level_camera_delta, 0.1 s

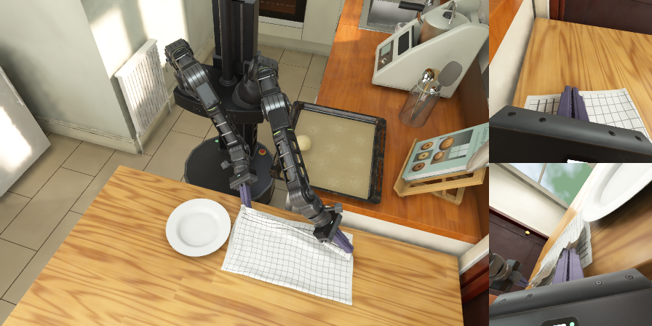R 13 1083 687, 14 18 -98, -72 70 3, 2. L 359 1060 506, 66 65 -39, -50 0 -86, 2. Camera 1112, 0 77 64, 100 0 0

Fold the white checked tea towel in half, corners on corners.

R500500500500500500498 L498474500500501500502
